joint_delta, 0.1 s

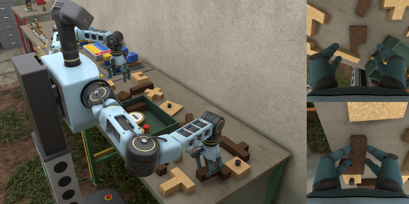R joints 114 100 -122 111 -97 84 106, 356 -476 866, 0 -1 -100, 6 100 -1, 31, tips 19 -22 130, 19 25 131, -19 24 131, -19 -23 131. L joints 126 73 -122 130 -80 86 -12, 365 263 961, 0 0 -100, 41 -91 0, 84, tips 19 50 131, 19 -50 131, -19 -50 132, -19 50 131. Torso joints 660. Base. Camera -222 -1021 1660, 45 72 -53, 84 -55 -3

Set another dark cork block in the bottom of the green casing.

R501472543574526544339485t500513496i500477492m500478492r500520493 L500500500499500500499501t500500500i500499500m500500500r500500500 B500500500
